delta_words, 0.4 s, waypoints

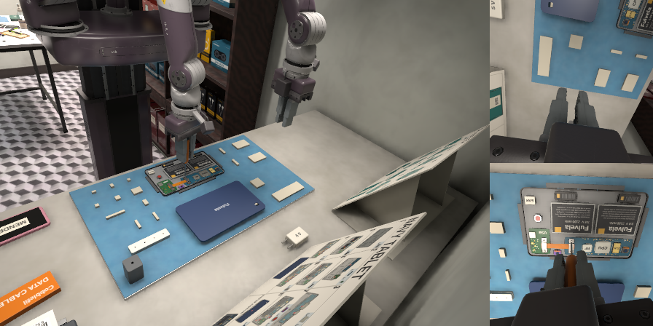R -92 481 639, 0 100 0, 61 0 80, 16. L 155 362 683, 0 100 0, -64 0 77, 14. Base. Camera 578, 9 60 79, 99 -14 0

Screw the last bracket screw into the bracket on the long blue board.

R down 5 cw 7 close 7 L right 0 B500500500
